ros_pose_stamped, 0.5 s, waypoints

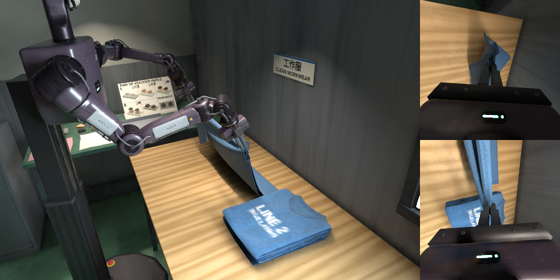R 666 -100 288, 40 10 -91, 88 23 41, 3. L 515 500 289, 40 10 -91, 88 22 42, 5. Base. Camera 416 -1136 842, 10 89 -44, 99 -14 -6
right_pose: {position: {x: 0.6660, y: -0.1001, z: 0.2879}, orientation: {x: 0.599, y: 0.773, z: 0.167, w: 0.128}}
right_gripper: {position: 0.0035}
left_pose: {position: {x: 0.5146, y: 0.5000, z: 0.2887}, orientation: {x: 0.601, y: 0.770, z: 0.168, w: 0.131}}
left_gripper: {position: 0.0050}
base: {forward: 0.0000, left: 0.0000, turn_left: 0.000}

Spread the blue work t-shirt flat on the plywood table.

right_pose: {position: {x: 0.6722, y: -0.0987, z: 0.2941}, orientation: {x: 0.598, y: 0.772, z: 0.171, w: 0.133}}
right_gripper: {position: 0.0002}
left_pose: {position: {x: 0.5200, y: 0.5016, z: 0.2942}, orientation: {x: 0.600, y: 0.770, z: 0.171, w: 0.133}}
left_gripper: {position: 0.0034}
